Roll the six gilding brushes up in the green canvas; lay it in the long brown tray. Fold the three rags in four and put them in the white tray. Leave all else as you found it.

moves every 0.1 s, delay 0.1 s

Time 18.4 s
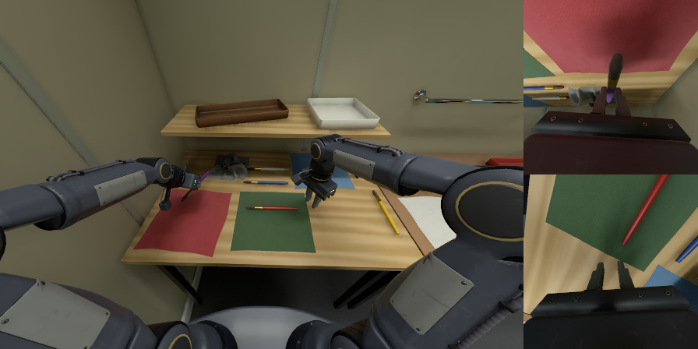C543 R549620350500600500443500582024e572536280 L440616368514582555404497528014e421535265 E500542

R543498497500485500500 L530496480492515502500
R542498497500485500500 L531496481492515503500
R540499498500485500500 L530497483492515503500
R538499499500485499500 L529498485493516502500
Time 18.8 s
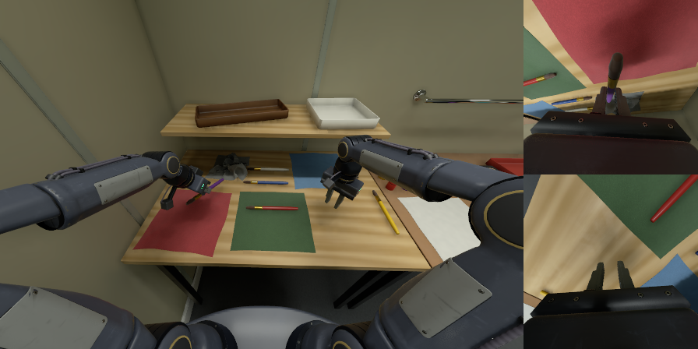C543 R567620350500600500426500567024e577537276 L453615360522589541413498549014e421535265 E500542

R535499499500486499500 L526499487496516501500
R535500499500485500500 L524499488499516499500
R536500500500485500500 L523499489500516498500
R536500500500485500500 L522500490501517498500
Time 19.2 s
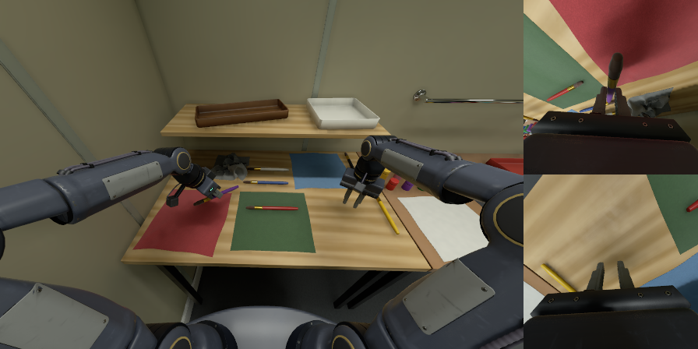C543 R580620350500600500414500552024e579537275 L462615356529590533425500566014e421535267 E500542

R536501500500485499500 L523500490501517498500
R536501500500485499500 L523500491501517498500
R536501501501485500500 L523500492501517498500
R535502501501486500500 L522501492501516499500
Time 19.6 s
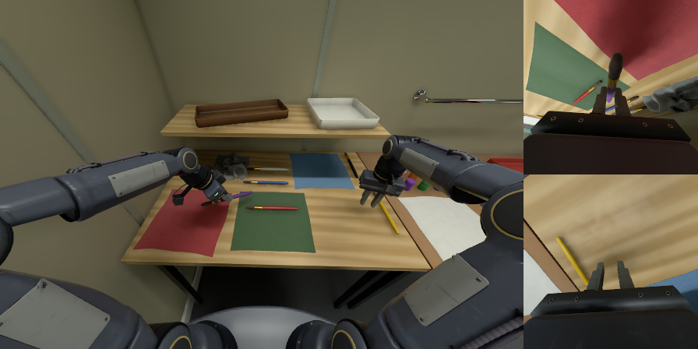C543 R598621350500600500404500529024e582539277 L474615352540588524447501585014e421536270 E500542

R533502501500486500500 L523501492501516499500
R532502501500487499500 L525501493501517498500
R527502501500489499500 L525501494501517498500
R521501501500492500500 L526501494501517497500
